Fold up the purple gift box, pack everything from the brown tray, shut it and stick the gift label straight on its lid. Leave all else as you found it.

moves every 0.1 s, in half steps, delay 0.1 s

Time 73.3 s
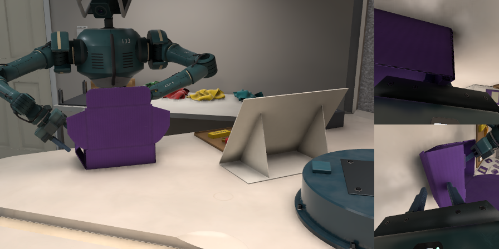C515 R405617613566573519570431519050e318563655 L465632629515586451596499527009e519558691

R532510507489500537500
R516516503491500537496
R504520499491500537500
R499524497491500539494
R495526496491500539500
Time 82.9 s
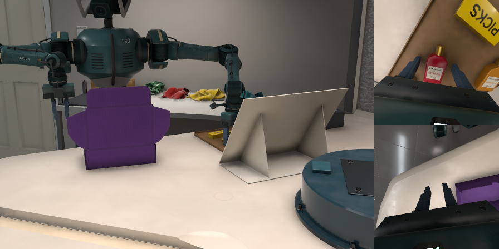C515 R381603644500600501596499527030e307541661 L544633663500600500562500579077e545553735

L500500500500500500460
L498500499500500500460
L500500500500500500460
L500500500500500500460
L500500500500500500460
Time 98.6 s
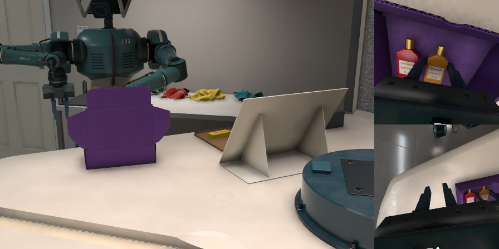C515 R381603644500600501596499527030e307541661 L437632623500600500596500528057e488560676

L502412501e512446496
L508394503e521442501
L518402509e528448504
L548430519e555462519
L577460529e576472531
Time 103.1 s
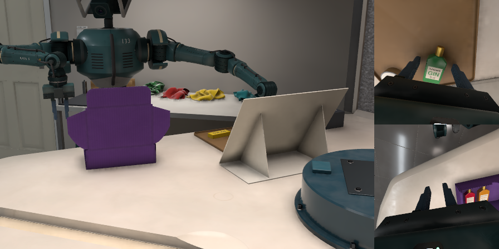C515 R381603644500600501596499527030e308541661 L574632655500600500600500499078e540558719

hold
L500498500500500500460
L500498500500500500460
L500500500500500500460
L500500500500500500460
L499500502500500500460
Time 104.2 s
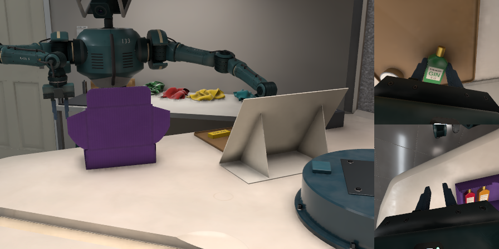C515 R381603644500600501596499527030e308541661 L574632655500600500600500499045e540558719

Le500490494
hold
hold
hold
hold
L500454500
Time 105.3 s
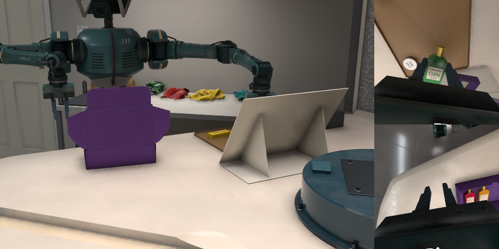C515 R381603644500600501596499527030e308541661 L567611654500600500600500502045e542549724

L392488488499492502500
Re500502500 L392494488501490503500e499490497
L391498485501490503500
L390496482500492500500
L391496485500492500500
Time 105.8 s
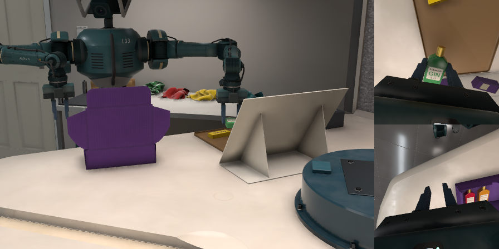C515 R381603644500600501596499527030e308541661 L538608650501600500599499511045e543546726

L391496485501492503500
L393496486501490503500e485492465
L393496486500490500500e481492457
L391496483500492500500e475492451
Re500498500 L392498481499492502500
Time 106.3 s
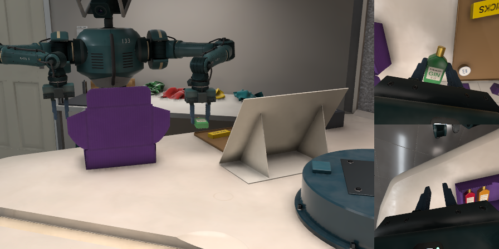C515 R381603644500600501596499527030e308541661 L508607646501600500598499519045e539545716

L396500476499490502500
L396502470500490500500
L397510466500492500500
L399510461
L400510459499498502500
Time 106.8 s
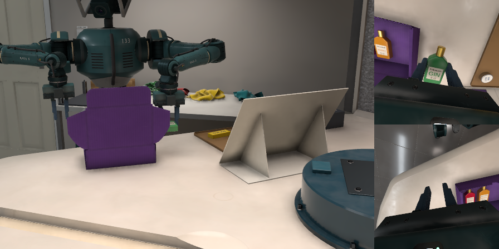C515 R381603644500600501596499527030e308541661 L480609638501600500596499527045e528544699

L400510459
L399510461
L407508463500500500500
L443506476
L480502491
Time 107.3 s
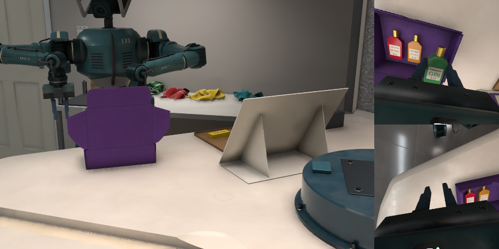C515 R381603644500600501596499527030e308541661 L453611628500600501596500527045e508548682

hold
hold
hold
hold
L502534501e498510499
L502570501e494530498
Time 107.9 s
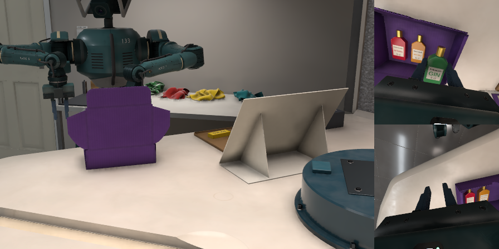C515 R381603644500600501596499527030e308541661 L453611627500600500596500527045e505548681

L500586500e494542500
L500580500e492538499
L500558500
L500534500498500499514
L500516500498500499512
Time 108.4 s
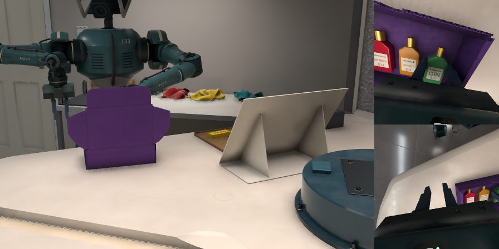C515 R381603644500600501596499527030e308541661 L453630627500600500596500527045e503557681

L500506500
hold
L500492500
L500454500
L502412501
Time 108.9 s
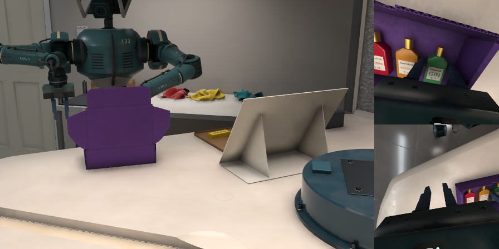C515 R381603644500600501596499527030e308541661 L453632627500600500596500527057e503558681

L506394506
L514400514e526446511
L540428531e546456527
L565458550502502501506e569474545
L579484564502512501500e579488559
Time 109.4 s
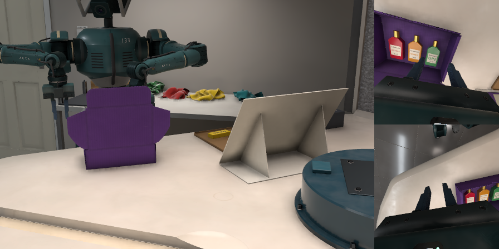C515 R381603644501600501596499527030e308540661 L457608631500600499596500527057e511545684

L583494565500526500500
L584500568500536500500
L584500568500540500500
L582500567503542499500
L583500565503544499500e554498587
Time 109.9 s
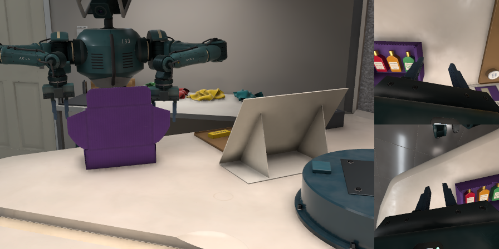C515 R381603644501600501596499527030e307541661 L480606648500600499600500503063e532544704

L583500565500544500500e547496591
L585500566500542500500
L584500568501542498500
L582500567501544498500
L582500567501544498500
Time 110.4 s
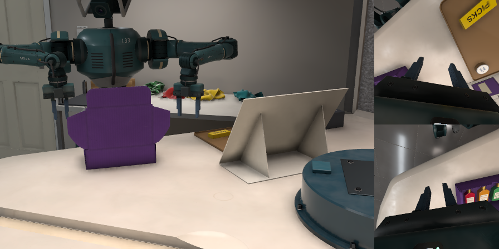C515 R381603644501600501596499527030e308541661 L503605667500600499593500463063e544545730

L585498566500542500500
L585498566500542500500
L583500565501544498500
L583500565501544498500
L578498561501540498500
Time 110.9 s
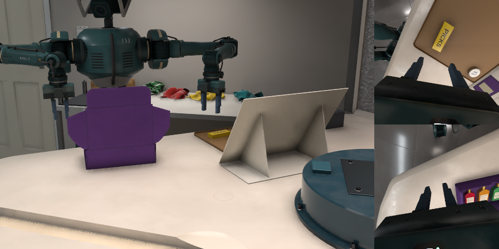C515 R381603644501600501596499527030e308541661 L525605685500600499570500429063e546547758

L547498540501524498500
hold
L501500498502502501500
hold
hold
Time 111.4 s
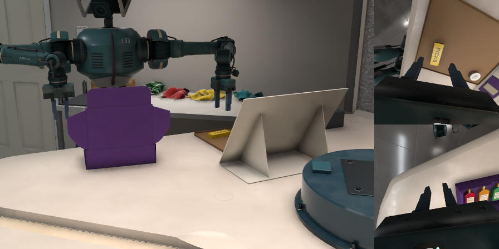C515 R381603644500600501596499527030e308541661 L536605693500600500556500417063e544547769

hold
L495532496
L491564490500502500500
L489576490
L492574493
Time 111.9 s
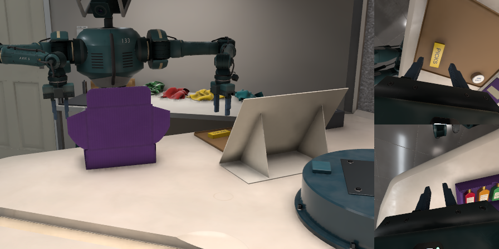C515 R381603644500600501596499527030e308541661 L535612692500600500555500417063e545548767

L493574495
L497570497
L499552497
L500534500499500497500
L500516500
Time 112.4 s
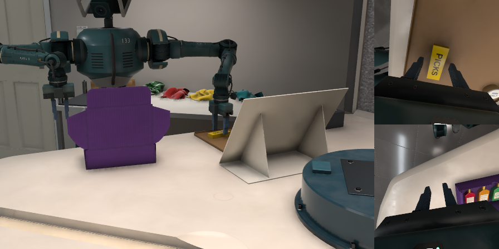C515 R381603644500600501596499527030e308541661 L534631691500600500555500416063e546550761

hold
hold
L500500500500500500460
L500500500500500500460
L500500500500500500460
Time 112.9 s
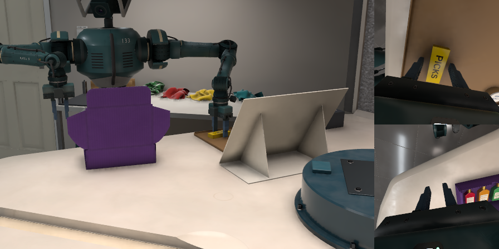C515 R381603644500600501596499527030e308541661 L534633691500600500555500416057e546550761

L500500500500500500460
L500500500500500500461
hold
hold
hold
L498452499
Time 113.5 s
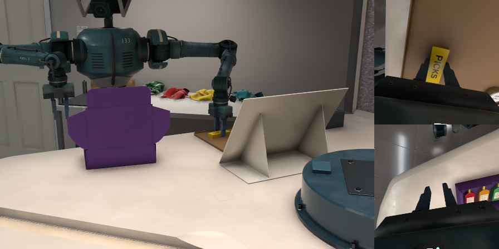C515 R381603644500600501596499527030e308541661 L534633691500600500555500416034e546550761

L494408498499498502500
L479400486499488502500
L459416473502474501500
Re499500502 L436446454502466501500e509490439
L419476442502462501500
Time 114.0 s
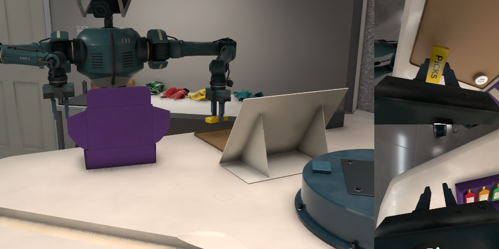C515 R381603645500600501596499527030e308541661 L529613688500600499563500422034e546548762

L412494437500462500500
L409502439500460500500
L409500439500460500500e485494397
L409500439499460502500e479490397
L410500437499460502500e469492396
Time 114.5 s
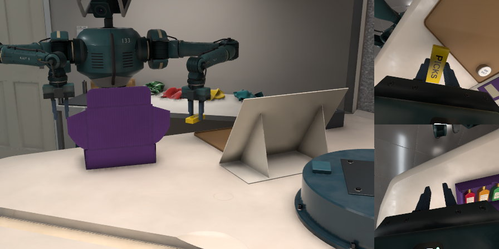C515 R381603644500600501596500527030e308540661 L505610672501600500587500450034e545546735

L410502437499460502500
L412500437500460500500
L411500439500460500500
L409500439497460501500
L409502439497460501500
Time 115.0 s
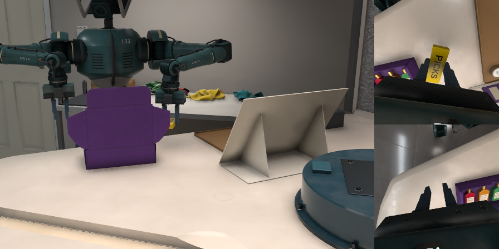C515 R381603644500600500596500527030e308541661 L481611654501600501599500486034e534546707

L410502437500460500500e428500422
L412500437500462500500e423498429
L411500439500466500500e417500435
L411502439499474502500e414504442
L412500437497486501500
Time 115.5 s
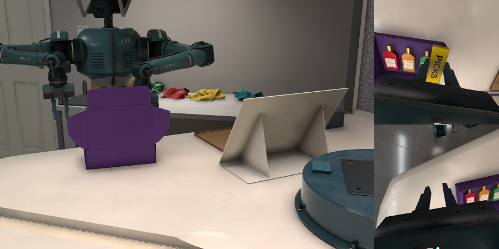C515 R381603644500600501596500527030e308541661 L456611638500600501598499522034e513547686

L412500437
L412502437
L417502441
L449500465
L485500488
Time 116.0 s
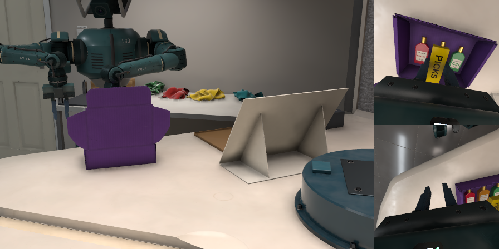C515 R381603644500600501596500527030e308541661 L432611621500600500596500528034e485549674

hold
hold
hold
hold
L500546500
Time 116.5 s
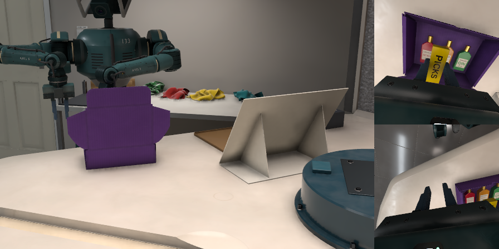C515 R381603644500600501596499527030e308541661 L430611619500600499596500528034e483550673

L501588498e487540500
L501576498
L500540500500500500514
L499516502500500500512
L500504500
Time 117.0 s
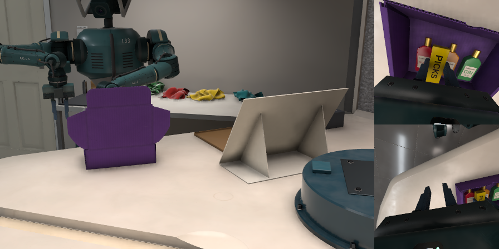C515 R381603644500600501596499527030e308541661 L430626619500600500596500528038e481557673

hold
L502492501
L502454501
L504416501
L525410509
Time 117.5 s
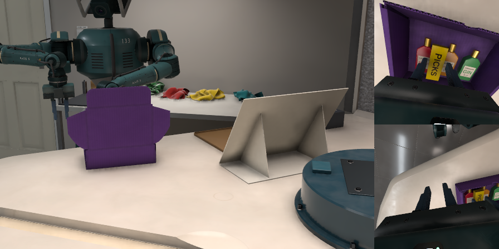C515 R381603644500600501596499527030e308541661 L430622619500600500596500528046e481555673

Re500500500 L550426520e559454512
L577456529e581468522
L591484536500500500533e594486533
L597498538e592496539
L599502539e585496542
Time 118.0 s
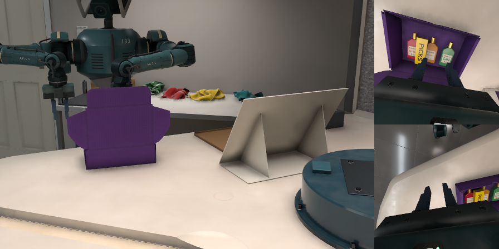C515 R381603644501600501596499527030e307541661 L445606625500600499596500528049e499546678

L599504539e582496550
L599502537
L599500537
L597500538
L597502538
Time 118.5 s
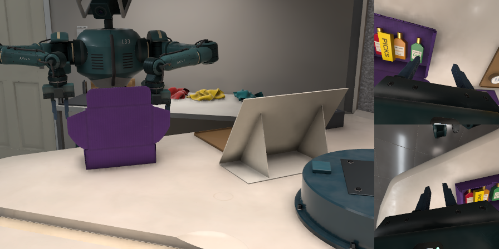C515 R381603644501600501596499527030e307541661 L475607637500600499596500528079e526545697

L598502534e552494563
L601500527
L602498519
L604498511
L605498503
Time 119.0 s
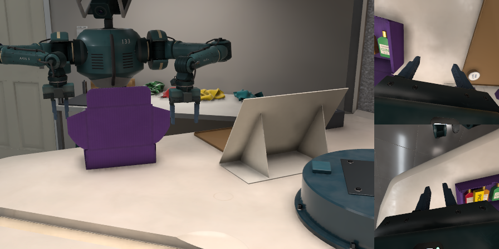C515 R381603644501600501596499527030e307541661 L502606644500600500596500527079e537545713

L604496498
L604496498e512498525
L606496501e509494518
L606498501e507494517
L604496498
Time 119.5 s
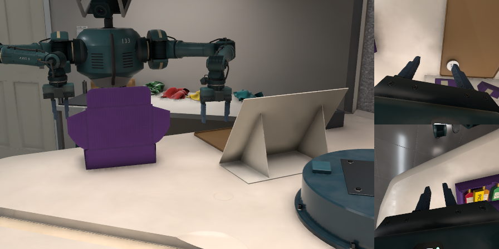C515 R381603644500600501596499527030e308541661 L528606644500600500596500528079e540545719

L596496500
L559498502
L519500500
L501500498
hold
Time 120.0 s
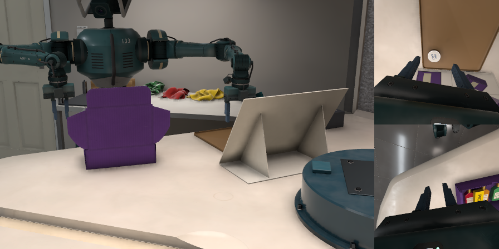C515 R381603644500600501596499527030e308541661 L548605644500600500596500528079e541545719

hold
hold
L501530490
L502562482
L501576479
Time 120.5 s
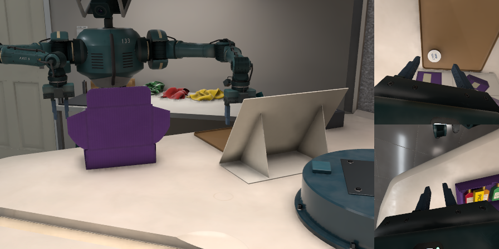C515 R381603645500600501596499527030e308541661 L548609643500600500596500528079e540546718

L500574481
L500574487
L501572492
L501554496
L501534498e494508492
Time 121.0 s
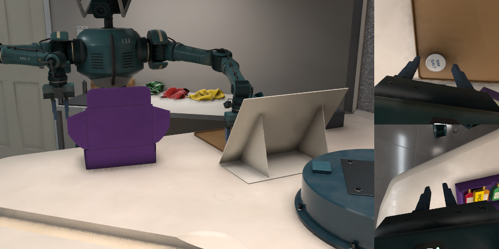C515 R381603644500600501596499527030e308541661 L548629639500600501596500527079e536556712

L500516500
hold
hold
L500500500500500500460
L500500500500500500460
L500500500500500500460
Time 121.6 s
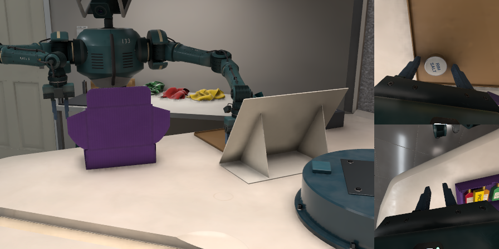C515 R381603644500600501596499527030e308541661 L548632639500600500596500528073e536557711

L500500500500500500460
L500500500500500500460
L500500500500500500460
L500500500500500500490
L500500500500500500490
L500500500500500500490
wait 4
L500456500
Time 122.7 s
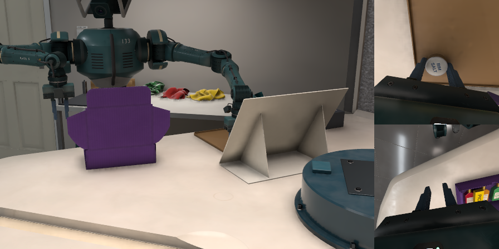C515 R381603644500600501596499527030e308541661 L548632639500600500596500528050e535557711

L496414501
L480400503
L460412505
L434438507
Re500502500 L410466509e506478508
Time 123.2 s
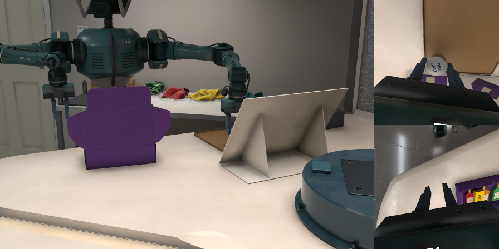C515 R381603644500600501596499527030e308541661 L544613639500600500596500528050e538549715

L401484510
L397492510
L397494510
L397494509
L396496506e486494474
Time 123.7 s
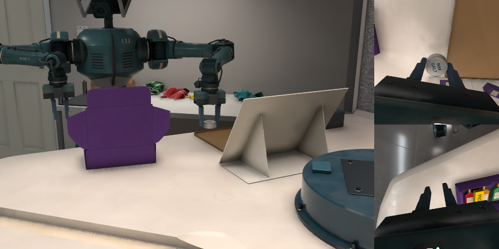C515 R381603644500600501596499527030e308541661 L517608642501600500596499528050e538546715

Re500496500 L395498503e478492465
L398500494e473494457
L400500482e463500447
L402502470e453502439
L405508462e443506433
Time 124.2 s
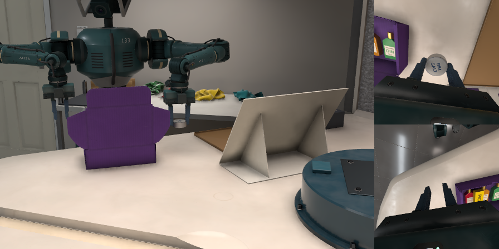C515 R381603644500600501596499527030e308540661 L489607641500600500596500528050e531545704

L406508459e438506436
L406508459e431504438
L406508459e427504443
L406508459
L406510459
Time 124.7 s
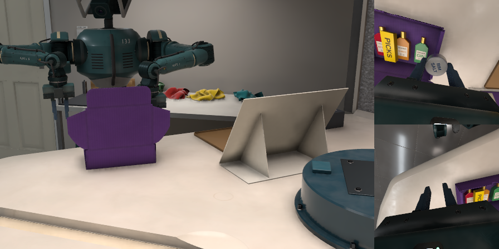C515 R381603644500600501596500527030e308541661 L463610630500600500596500528050e514546686

L414508461
L447504475
L482500491
hold
hold
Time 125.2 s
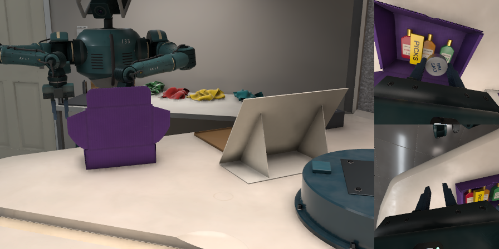C515 R381603644500600501596499527030e308541661 L445611623500600500596500528050e497549677

hold
hold
R514482471498476495500 L502546501
R526462443496450492500 L503586499e489540496
R532454433497438490500 L501578498
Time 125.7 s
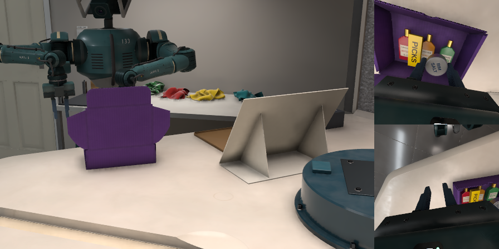C515 R383600640503600500592497539030e308540660 L446618623500600500596500528050e497551677

R532454433495438490515 L500542500500500500515
R531456435496438488500 L499516502500500500512
R531456435495438490500 L500496500
R530458432495438490500 L502458501
R530460432495438490500e542486477 L506420502
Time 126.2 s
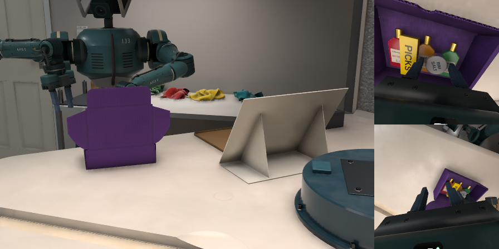C515 R392588622513599501554492584045e316538655 L446625623500600500596500528062e496556677

R531466430495438490500 L516406508500504500500
R531470428495440490500 L529412514499510502483
R530476426496440488500 L541424516496530505500e551458524
R528482425496440488500 L546440520494550506500e557466531
R527484423494446492500 L550450522492558506500e560480536
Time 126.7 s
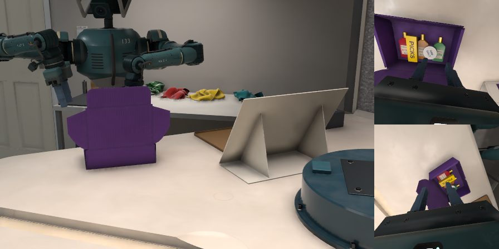C515 R400579602521597508499492600045e330536647 L453602626498600498599503512045e505545681

R528486425496456494500 L552454522492558506500e558486539
R519492452498474495500 L553454523494558506500e555484543
R506498483 L553454525494560506500
L552450520491560507500
L553452512491560507500
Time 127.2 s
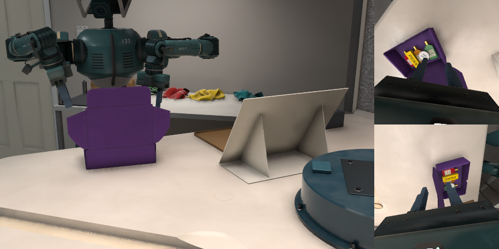C515 R405577590522597513472494596045e349536643 L467589632489599494590507457045e521540692

L552456491492560506500
L545462467494562506500
L534470446494562506500
L521478433491560507500
L518484426492552506500
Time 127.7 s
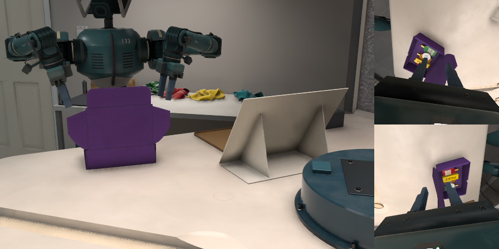C515 R405577590522597512472494596045e348536643 L479578625479598496551508414045e524540695

L516486423492542504500e431484448
L510492448496524501500
hold
L501500498498500499500
hold
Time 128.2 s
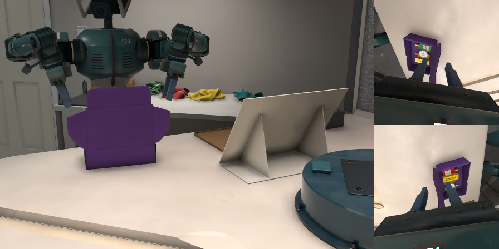C515 R405577590522597512473494596045e348536643 L482575612475597499527506404045e511537685

hold
hold
R509536499504500501490 L491538495504500501490
R519570500506500502460 L484570490506500502460
R519574500504500499460 L484572490506500502460
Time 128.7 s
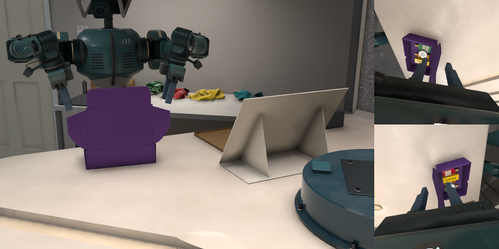C515 R406582590522597514472492596040e349537642 L481581612475597500527507404040e511539685

R511552504503500497464 L486552497501500503464
R504526506 L493526502
R501506503500504500500 L499508502499496502500
R501500504499516502500 L499500504500484500500
R499498508497528501500e466492505 L497500509501472498500
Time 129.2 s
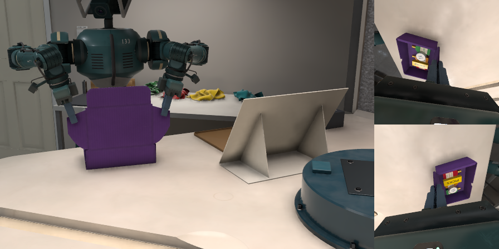C515 R408592591523596515477491597002e349544642 L478590611473596500532509406002e511545684

R498498512497536501500e462490506 L494500511499464497500
R498498512498536499500e464490506 L493500513499464497500
R500498513498536499500e463496510 L494500511498464499500
R500498513498538499500 L492500510498464499500
R500498513498538499500 L492500510496462499500e524490521
